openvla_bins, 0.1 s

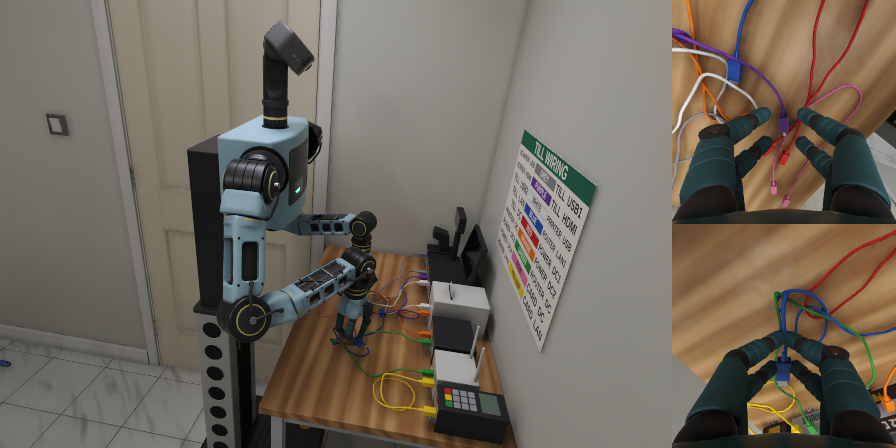R 40 297 1100, -6 91 41, 62 -29 73, 0, tips 19 -4 131, 19 6 131, -19 12 131, -19 -14 130. L 69 201 1319, -6 91 42, -96 6 -27, 26, tips 18 21 131, 19 -21 131, -19 -21 131, -19 21 131. Base. Camera 798, 6 -91 -41

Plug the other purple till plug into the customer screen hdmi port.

139 129 125 129 116 123 0 128 128 128 128 128 128 128 128 128 128 128 128 128 128 128 128 128 128 60 128 128 128 128 128 128 128 128 128 128 128 128 128 128 128
